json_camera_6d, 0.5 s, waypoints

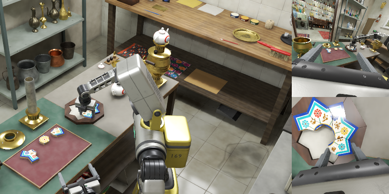R -343 100 2180, -3 63 78, 97 21 -13, 66. L -272 290 1440, -45 -52 72, 89 -22 40, 110. Base. Camera 1461, 9 -79 -60
{"right": {"position": [-0.343, 0.100, 2.180], "rotation": [0.247, -0.750, 0.614, 0.968, 0.213, -0.130], "gripper": 0.066}, "left": {"position": [-0.272, 0.290, 1.440], "rotation": [0.048, -0.827, -0.561, 0.890, -0.220, 0.400], "gripper": 0.110}, "base": [0.000, 0.000, 0.000]}

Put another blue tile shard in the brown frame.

{"right": {"position": [-0.343, 0.102, 2.180], "rotation": [0.247, -0.750, 0.614, 0.968, 0.213, -0.130], "gripper": 0.081}, "left": {"position": [-0.272, 0.290, 1.440], "rotation": [0.047, -0.827, -0.561, 0.890, -0.220, 0.400], "gripper": 0.110}, "base": [0.000, 0.000, 0.000]}
